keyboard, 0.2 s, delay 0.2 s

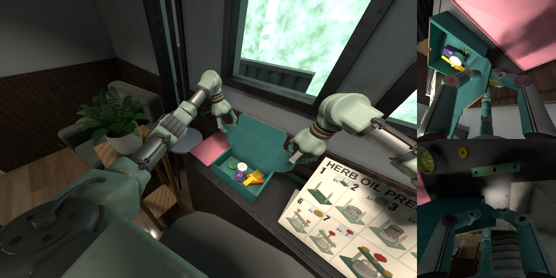R 323 421 340, -8 99 11, 18 12 -98, 24, tips 0 -20 147, 18 10 146, -18 10 147. L 97 439 553, 36 90 -23, -38 36 85, 24, tips 0 19 147, 17 -10 147, -18 -11 147. Base. Head 27 42. Camera 607, 0 68 74, 100 0 0

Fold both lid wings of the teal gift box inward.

R> x12 thumb 0 2 0 index -1 -1 0 middle 1 -1 0 L> a1 s1 j1 x16 thumb 0 -3 0 index -2 1 0 middle 2 2 0
